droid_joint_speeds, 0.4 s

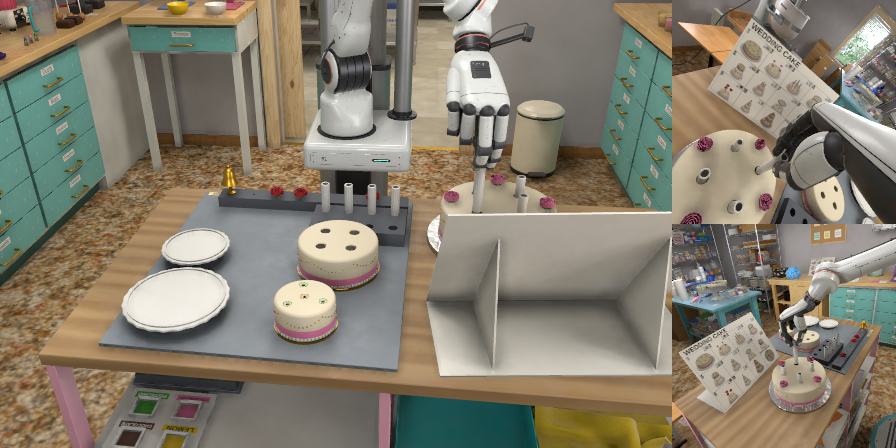R joints -32 15 91 -36 49 24, 644 320 205, 0 -1 -100, 99 13 0, 6, tips 21 51 176, 34 78 178, 9 79 178, -15 61 79, -31 60 72. Torso joints 460. Base. Camera 1763 181 694, -86 -11 -50, -12 99 -2

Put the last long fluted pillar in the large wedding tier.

[0.00, 0.01, 0.04, 0.00, -0.05, 0.04, 1.00, 0.000, 0.000, 0.000, 0.000, 0.000, 0.000, 0.000, 0.000, 0.000, 0.000, 0.000, 0.000, 0.000, 0.000, 0.000, 0.000, 0.000, 0.000, 0.000]
